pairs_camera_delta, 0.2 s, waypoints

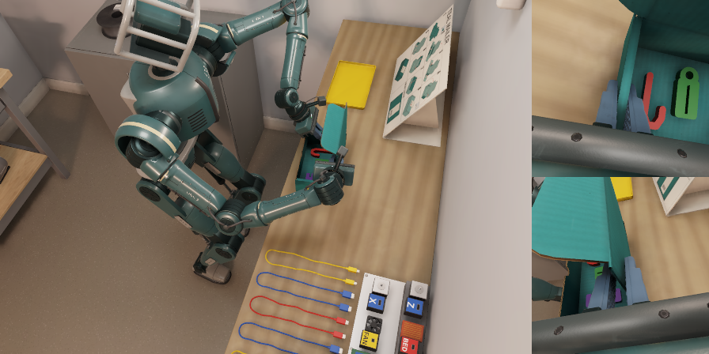R 213 -51 1305, 24 -41 88, 97 13 -20, 13. L 198 -137 1503, 63 55 55, -22 80 -55, 9. Base. Camera 1198, -9 -58 -81

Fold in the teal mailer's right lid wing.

R: position x=+3 y=-1 z=+2 rotation rx=-0.2 ry=-0.1 rz=+0.1 grip=-5 | L: position x=+0 y=+1 z=+0 rotation rx=+0.1 ry=+0.0 rz=+0.1 grip=-9 | base forward=+0 left=+0 turn_left=+0.0
